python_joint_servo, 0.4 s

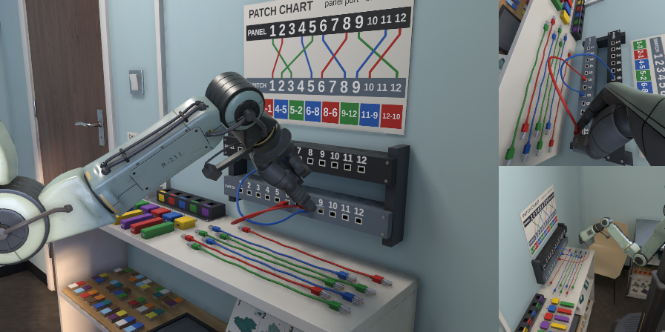R joints -44 12 110 28 -79 -88, 443 470 184, 57 32 -75, -54 84 -5, 1, tips 17 42 148, 22 70 150, 8 54 76, -14 52 68. Torso joints 701. Base. Camera 698 -254 411, -45 87 -20, 89 45 0
arm.servo_j([-0.769, 0.214, 1.921, 0.485, -1.378, -1.536])
arm.gripper.move(0.001)
arm.move_thumb(0.017, 0.042, 0.148)
arm.move_index(0.022, 0.070, 0.150)
arm.move_middle(0.008, 0.054, 0.076)
arm.move_ring(-0.014, 0.052, 0.068)
torso.move(0.701)
base.move(0.000, 0.000, 0.000)

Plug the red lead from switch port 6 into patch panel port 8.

arm.servo_j([-0.733, 0.403, 1.714, 0.787, -1.545, -1.911])
arm.gripper.move(0.000)
arm.move_thumb(0.020, 0.054, 0.144)
arm.move_index(0.024, 0.057, 0.146)
base.move(0.000, 0.000, 0.001)
